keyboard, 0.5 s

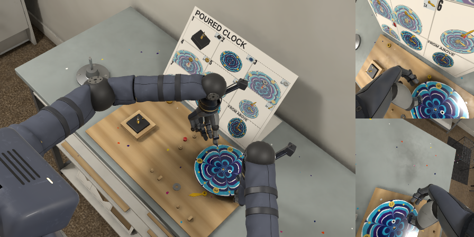R 249 1026 524, -25 82 52, 36 57 -74, 32, tips 15 23 124, 24 70 125, 6 70 125, -10 40 67, -21 39 60. L 170 1027 689, 24 82 -52, 35 -57 -74, 32, tips 15 -23 124, 24 -71 125, 7 -71 125, -10 -40 66, -22 -39 60. Base. Camera 1112, 5 80 59, 100 -6 0

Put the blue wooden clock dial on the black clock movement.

R> a3 f40 w4 L> d1 f40 s4 x1
